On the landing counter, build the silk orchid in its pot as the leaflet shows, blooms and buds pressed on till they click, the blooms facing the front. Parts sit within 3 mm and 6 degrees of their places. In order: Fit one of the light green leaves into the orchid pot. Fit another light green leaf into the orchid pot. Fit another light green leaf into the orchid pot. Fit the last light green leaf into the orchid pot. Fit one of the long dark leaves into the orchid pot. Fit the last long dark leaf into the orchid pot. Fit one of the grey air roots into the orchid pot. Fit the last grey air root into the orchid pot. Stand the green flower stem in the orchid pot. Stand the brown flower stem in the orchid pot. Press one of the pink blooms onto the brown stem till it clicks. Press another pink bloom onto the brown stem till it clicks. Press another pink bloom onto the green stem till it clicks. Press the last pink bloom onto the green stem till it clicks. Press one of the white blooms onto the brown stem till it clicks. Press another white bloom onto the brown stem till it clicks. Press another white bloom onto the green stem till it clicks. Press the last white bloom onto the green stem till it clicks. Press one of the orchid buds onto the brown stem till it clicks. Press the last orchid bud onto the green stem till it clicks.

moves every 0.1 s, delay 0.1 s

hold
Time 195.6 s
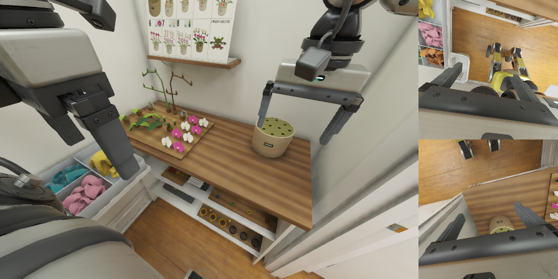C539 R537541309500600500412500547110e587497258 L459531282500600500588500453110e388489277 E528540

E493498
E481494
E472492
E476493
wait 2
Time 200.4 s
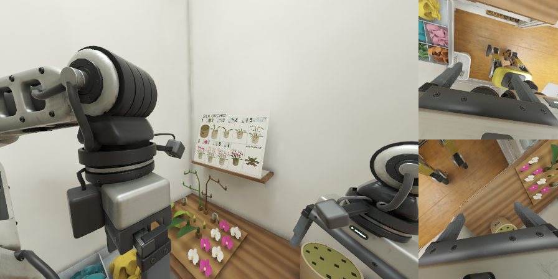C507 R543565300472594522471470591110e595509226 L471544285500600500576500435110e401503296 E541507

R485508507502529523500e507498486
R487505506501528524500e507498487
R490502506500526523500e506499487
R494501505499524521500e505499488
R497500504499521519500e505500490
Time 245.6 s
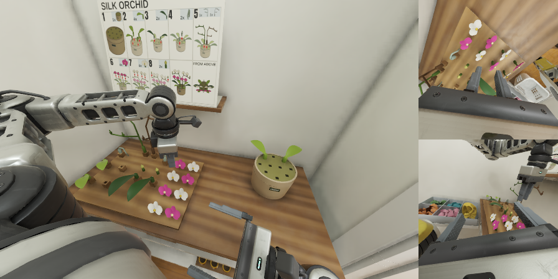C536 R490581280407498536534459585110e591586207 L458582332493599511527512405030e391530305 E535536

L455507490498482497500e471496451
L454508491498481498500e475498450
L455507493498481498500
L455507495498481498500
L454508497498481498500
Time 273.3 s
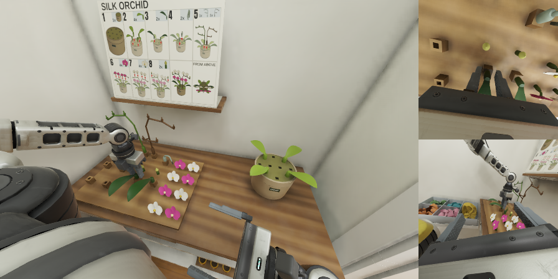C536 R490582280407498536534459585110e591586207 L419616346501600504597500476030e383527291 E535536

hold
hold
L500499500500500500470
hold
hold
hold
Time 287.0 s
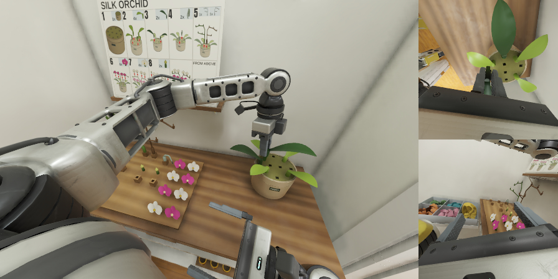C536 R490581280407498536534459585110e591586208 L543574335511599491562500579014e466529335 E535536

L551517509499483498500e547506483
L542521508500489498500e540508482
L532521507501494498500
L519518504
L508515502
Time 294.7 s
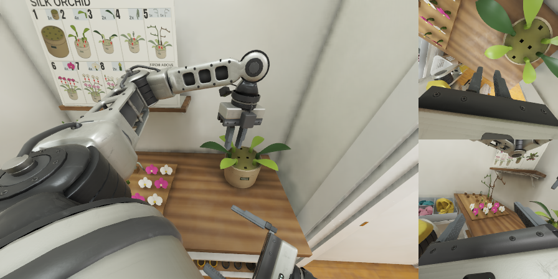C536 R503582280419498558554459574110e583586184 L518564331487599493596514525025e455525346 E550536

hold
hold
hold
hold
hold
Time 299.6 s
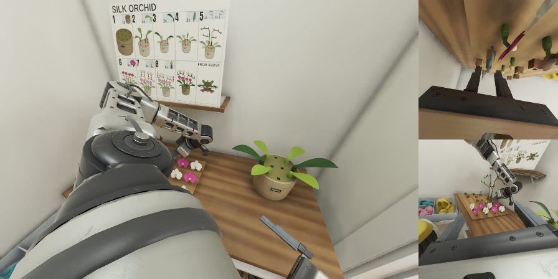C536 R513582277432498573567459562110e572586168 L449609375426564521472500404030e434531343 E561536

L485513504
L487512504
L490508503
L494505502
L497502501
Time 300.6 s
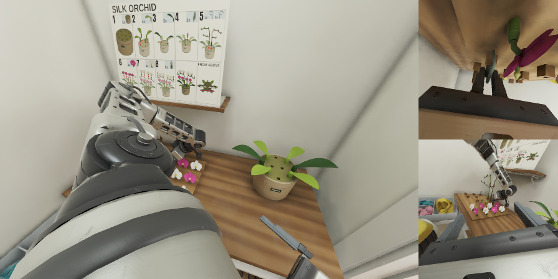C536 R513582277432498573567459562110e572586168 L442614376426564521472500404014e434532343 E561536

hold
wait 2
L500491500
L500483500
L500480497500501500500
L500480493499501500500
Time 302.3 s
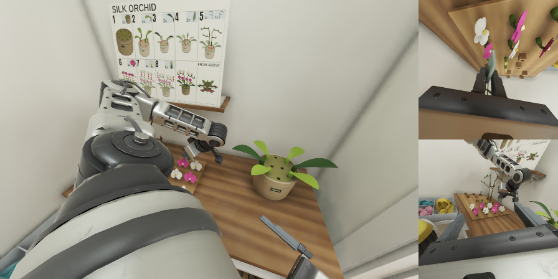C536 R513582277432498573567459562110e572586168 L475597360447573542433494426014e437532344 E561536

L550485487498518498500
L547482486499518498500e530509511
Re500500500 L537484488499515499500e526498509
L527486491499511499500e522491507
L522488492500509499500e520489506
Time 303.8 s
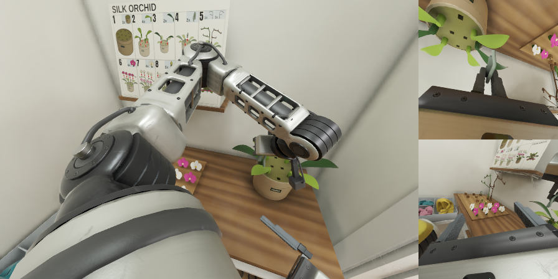C536 R513582277432498573567459562110e572586168 L539571336499572570400494504014e489511347 E561536

L541509484504514500500
L532516489503511498500
L521521494503508496500
L510525499502506495500
L504526503502504495500
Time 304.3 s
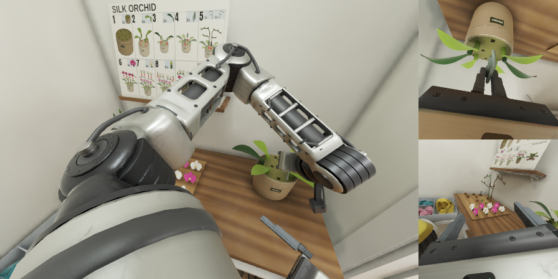C536 R513582277432498573567459562110e572586168 L557578329516566573403496524014e506511340 E561536

L499521505502503497500
L497514504e497512505
L497507502500501499500
hold
hold
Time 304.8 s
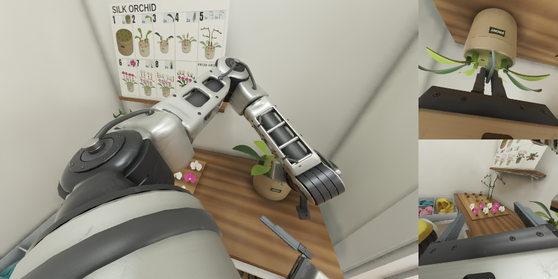C536 R513582277432498573567459562110e572586168 L556587331522564573404500528014e506518342 E561536

hold
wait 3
L500501500501498500500
L500503501502497500500
L500507500502498500500
L500511500
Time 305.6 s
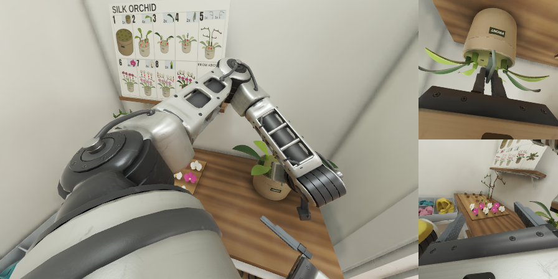C536 R513582277432498573567459562110e572586168 L556588331520563575403500526014e508519341 E561536

L500513500
L500513500
L500511500
L500508501
hold
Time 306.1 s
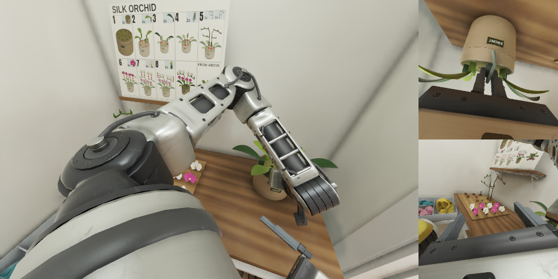C536 R513582277432498573567459562110e572586168 L556594331519562576403500525014e510523340 E561536

hold
L500500500
hold
L500500500500500500511
hold
hold
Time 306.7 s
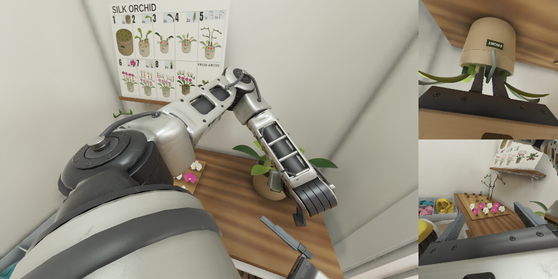C536 R513582277432498573567459562110e572586168 L556595331519563575403500525025e510523340 E561536

hold
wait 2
L498494492
L497487484499499500500
L496482479498498501500
L494481478495497502500
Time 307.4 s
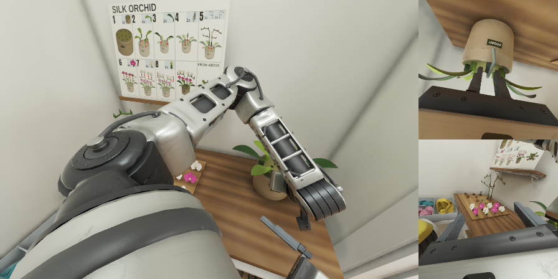C536 R513582277432498573567459562110e572586168 L555591327519564575403500524025e511522339 E561536

L489485482492495502500
L483490488489494503500e490486504
L478496493486492505500e484483506
L476501496484491505500e478491510
L475504497484491505500
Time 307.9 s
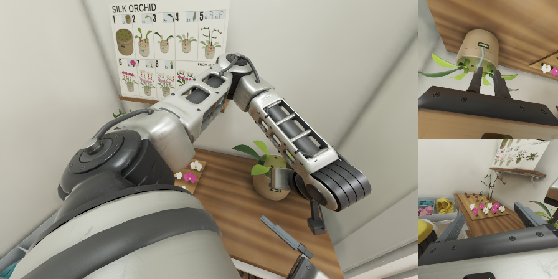C536 R513581277432498573567459562110e572586168 L547585319506578563401497513025e508515340 E561536

L475505498483491504500
L475507498483490504500
L476507498484490503500
L476507498484490503500
L477507497483489502500
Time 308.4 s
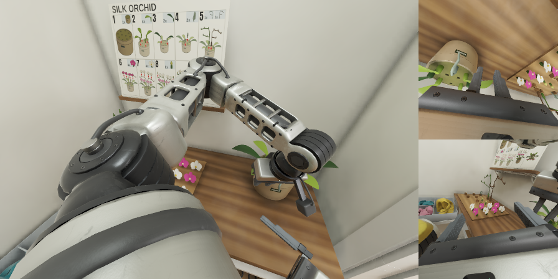C536 R513582277432498573567459562110e572586168 L532588318491594532400492495025e487519349 E561536

L477508496484489502500
L477508496484489502500
L477507496485488501500
L478506495485488501500
L478506495485488501500
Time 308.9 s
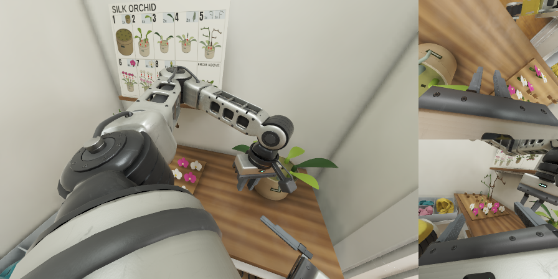C536 R513582277432498573567459562110e573586168 L520592315485599500404485477025e467525352 E561536

L478506495485487501500
L479506494486486501500
L480505495487486500500
L480504496487486500500
L480504496487485500500
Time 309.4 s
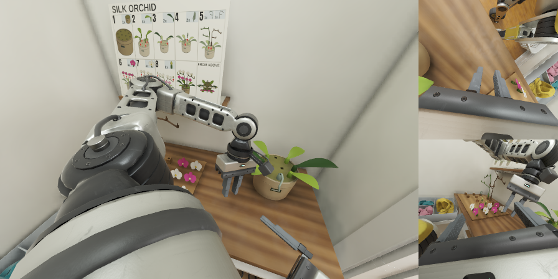C536 R513582277432498573567459562110e572586168 L508595312489595471412476458025e446530348 E561536

L482503496488485500500
L482503497489485501500
L483502499490484501500
L484502500490483500500
L484502501491483500500
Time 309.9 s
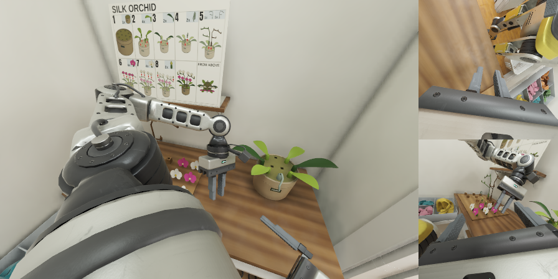C536 R513582277432498573567459562110e572586168 L500596311499587451426467441025e431533341 E561536

L484502503492483500500
L484502504492482500500
L484502506493482500500e472504473
L484502508494482500500e474505472
L484501510495481500500e478504472
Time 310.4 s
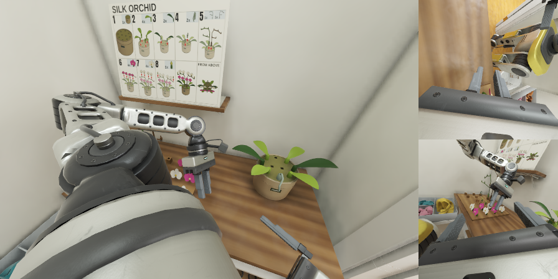C536 R513582277432498573567459562110e572586168 L491598313518579442449457425025e415534328 E561536

L483502512496481501500
L482502514497481501500
L480502516497481501500
L479502518498481501505
L478502520500481501500
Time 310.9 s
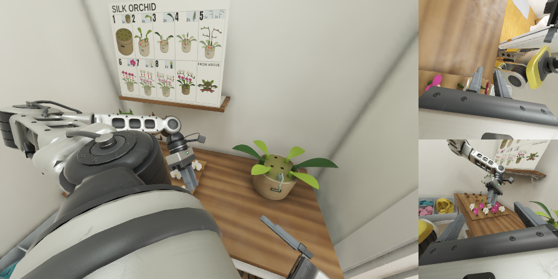C536 R513581277432498573567459562110e573586168 L481598321538576447479451415027e404534312 E561536

L477502521500481501500e488501472
L474502523501481502500e490503473
L472502525502481502500e492499476
L469502527503481502500e494497479
L467501528503481503500e495490483
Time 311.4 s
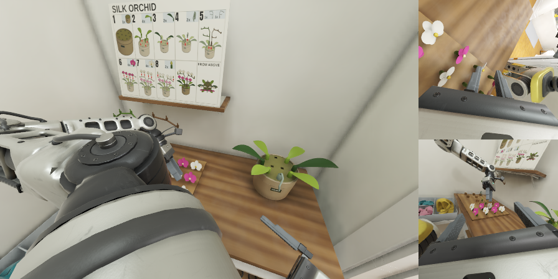C536 R513582277432498573567459562110e572586168 L467599333552578465512453413030e399534298 E561536

L465500529504482503500e497483487
L462500530505482504500e498477490
L459499531506482504500e498483489
L456498531507482504500e498493488
L453497531507482504500
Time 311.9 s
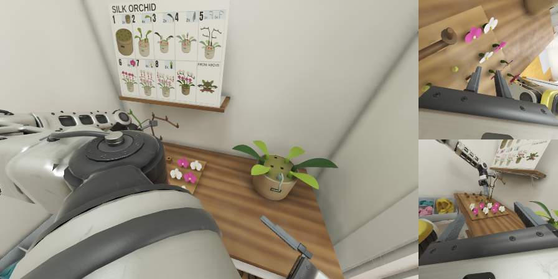C536 R513582277432498573567459562110e572587168 L445599350555583492545462419030e397527291 E561536

L451496531507483505500
L450495530508484506500e500492496
L449495528508485506500e501489499
L448496527508485506500e501494501
L448497527509486506500
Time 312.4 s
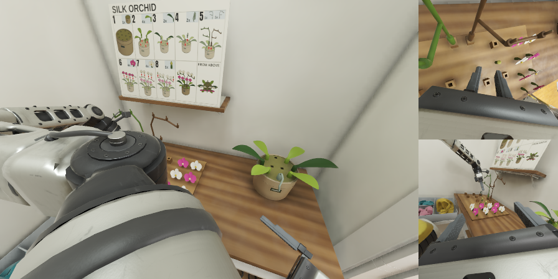C536 R513581277432498573567459562110e573586168 L415596367544587522573480434030e397523288 E561536

L447498526508487506500
L447502525508487506500
L450508524507488506500
L456513523506490505500
L468518522504493504500
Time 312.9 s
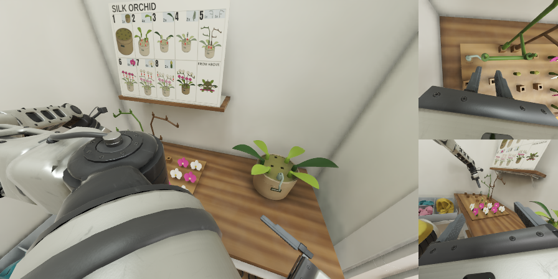C536 R513581277432498573567459562110e573586168 L390598379529587541586495450030e397528291 E561536

L480521518502495503500
L491514511
L497505504500499501500
L500501500
hold
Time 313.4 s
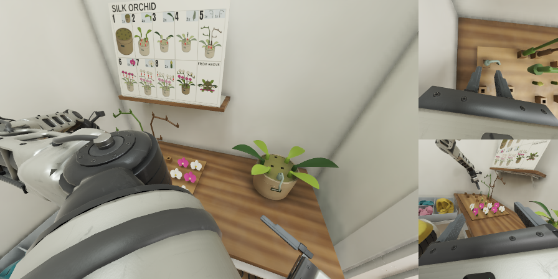C536 R513581277432498573567459562110e573586168 L382604386523586545589499455030e399536299 E561536

hold
hold
L499505503
L499510507500499500500
L500508506
hold
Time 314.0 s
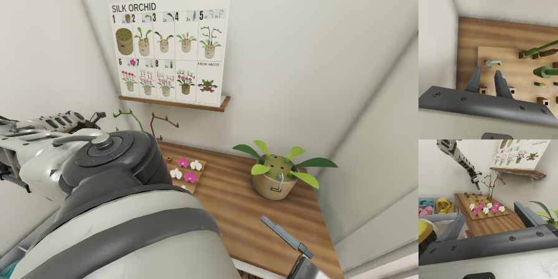C536 R513581277432498573567459562110e573586168 L381606387523586545590499456030e400538301 E561536

hold
hold
hold
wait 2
L502507504500500501500
L503515507501501501500e505506507
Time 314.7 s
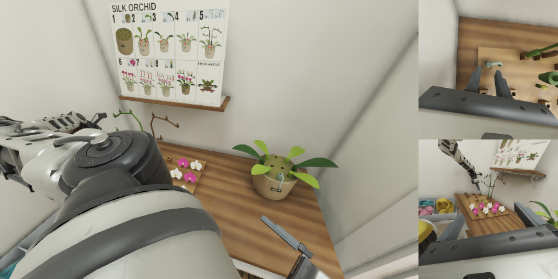C536 R513581277432498573567459562110e573586168 L382607387523586545590499456030e400538301 E561536

L505518509
L504516509
L503512507
L502507504
L501503501
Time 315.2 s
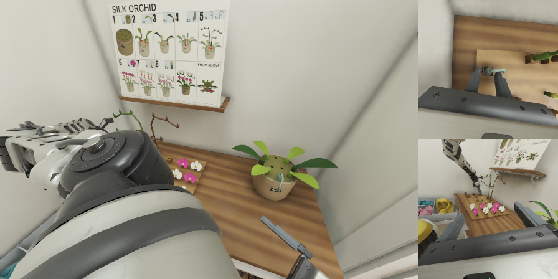C536 R513582277432498573567459562110e572586168 L384615391522586545589500455030e403544306 E561536

hold
L500500500
hold
L500500500500500501470
hold
hold
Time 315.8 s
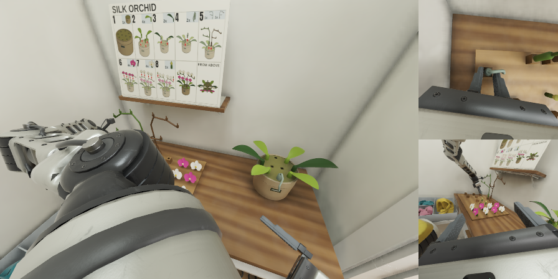C536 R513582277432498573567459562110e572586168 L384616392522586546589501455014e403544307 E561536

L499501500500500500500
hold
hold
L499492500
L499483499
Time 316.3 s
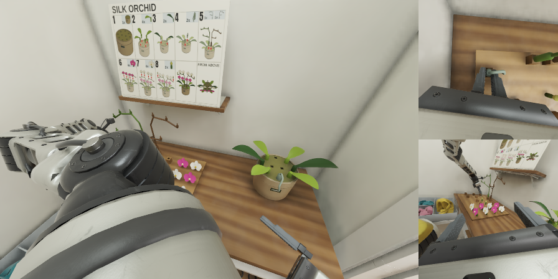C536 R513582277432498573567459562110e572586168 L384615392522586545589501455014e403543306 E561536

L499476496
L500474493500499499500
L505472488498499497500
L512473483496499496500
Re500500501 L521478479493499494500e495474484
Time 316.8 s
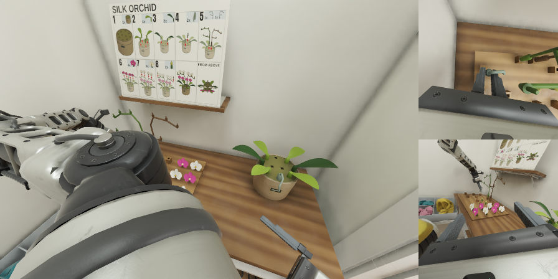C536 R513582277432498573567459562110e572586168 L385602388523587544590498456014e400535301 E561536

L531485477490500492500e497477489
L541494474487499491500e499478491
L547501471485499491500
L549505470484499491500
L549508470483499491500
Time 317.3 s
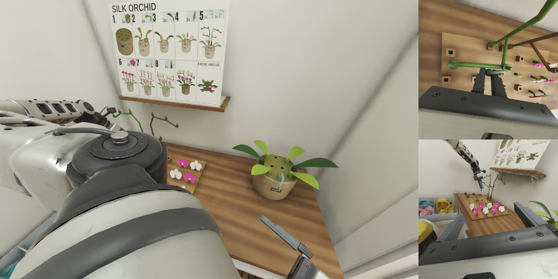C536 R513581277432498573567459562110e573586168 L405597374535590525589476461014e398522294 E561536

L549510469482499492500
L550510469482499493500
L549508469482499494500
L549507469483500495500
L549505469483501496500e507491517
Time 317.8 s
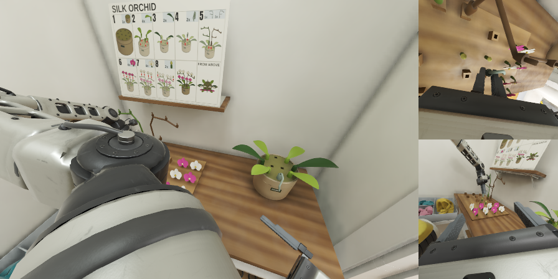C536 R513581277432498573567459562110e573586168 L435602355547588494585453476014e400516298 E561536

L549503470483501497500
L548500471484502498500
L548497471485503499500
L548493472486503500500
L548491473487504502500
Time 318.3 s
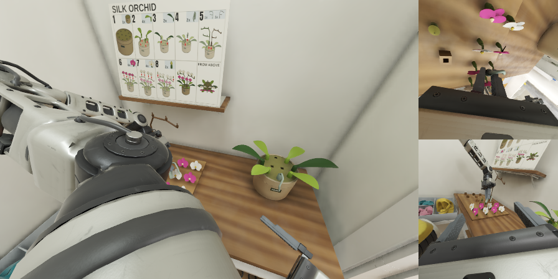C536 R513582277432498573567459562110e573586168 L459602341549582469583446487014e404514307 E561536

L548487475489505503500
L547484477491506505500
L545481479493506507500
L544479481496505509500
L544476485499504512500
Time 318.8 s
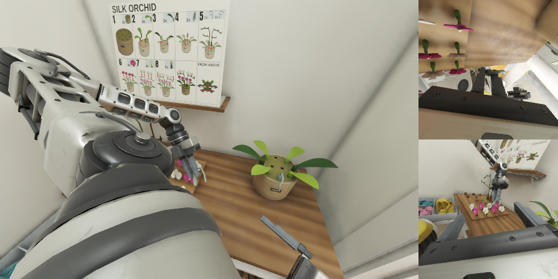C536 R513582277432498573567459562110e572586168 L484594328536579451587453488014e412512320 E561536

L542475491503502514500
L538476498506499515500
L535477503509496515500
L531480508510493514500
L528483511510490513500
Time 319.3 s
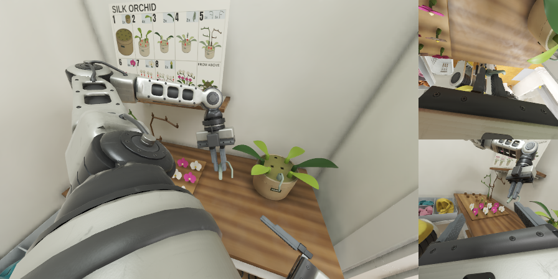C536 R513582277432498573567459562110e572586168 L505581326513591459597479485014e426519336 E561536

L525486512510489512500
L523488513510488511500
L522490513510487511500
L521491514509487511500e542519512
L520493514509486510500e539511509
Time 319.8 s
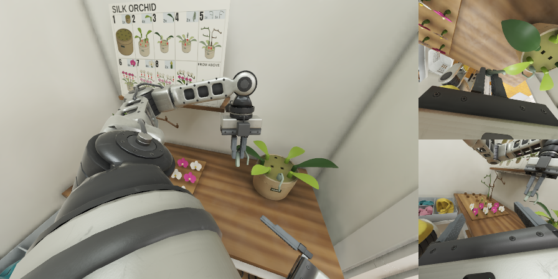C536 R513582277432498573567459562110e573586168 L519574333499598478600503505014e447536348 E561536

L519495513509486509500e537507506
L519496513509486509500e534500505
L519497513509486509500e530491504
L519497514510485508500e530492502
L518498514510485507500e527489501
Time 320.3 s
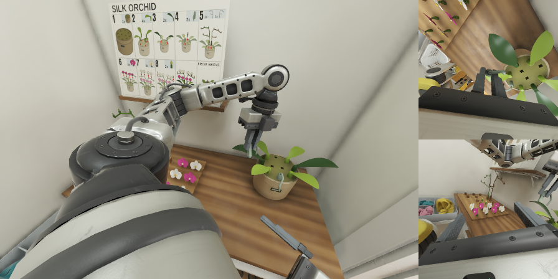C536 R513581277432498573567459562110e573586168 L529571341485599492593517533014e467537352 E561536

L518500513510486507500e525485500
L519500513510486506500e527483499
L520500512510486506500e527487498
Re498500499 L519502512511485506500e528488495
L520504512511486505500e527490494
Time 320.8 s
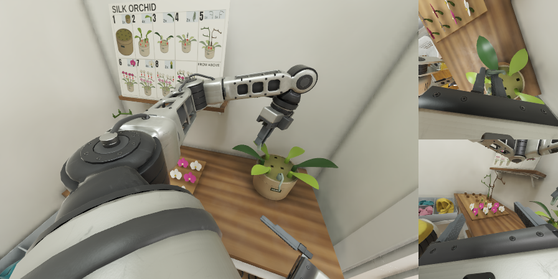C536 R513582277432498573567459562110e573587168 L539571348472596505577519561014e482531351 E561536

L521505512512486505500e528492492
L522507510512486505500e532490489
L524509510512486504500e531489487
L525512509512487503500e535488484
L526518508511488502500e537491481
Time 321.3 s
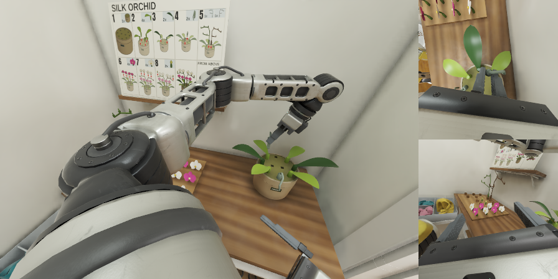C536 R513581277432498573567459562110e572586168 L553576354459590517554508584014e503523344 E561536

L525524506509491502500e533502480
L523526503507494501500e530510481
L516523501504497500500
L510516499
L504508499
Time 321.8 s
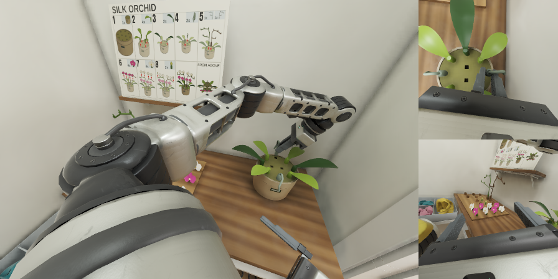C536 R513582277432498573567459562110e572587168 L563587356455587522544500590014e516526336 E561536

hold
L500500500500500500500
hold
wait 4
L500502500500501501500
L500505501
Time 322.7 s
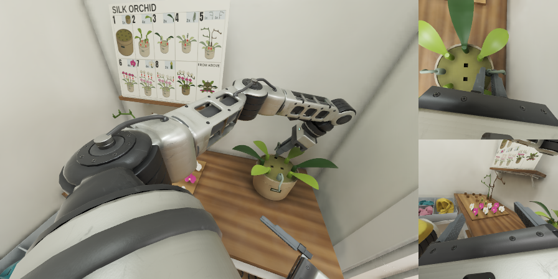C536 R513582277432498573567459562110e572587168 L563588356455587522544500590014e517528335 E561536

L500507501501501501500
L500508500
L500511500
L500514500
L500512500
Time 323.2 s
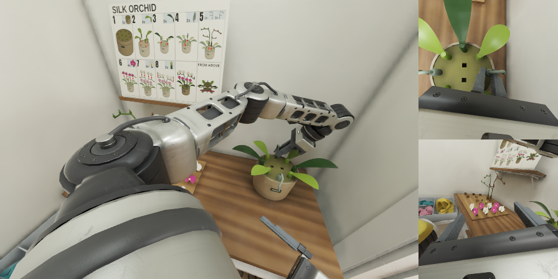C536 R513582277432498573567459562110e572587168 L563592356455586524545499589014e518530334 E561536

L500509500
hold
L500502500
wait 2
L500502500499500500511
hold
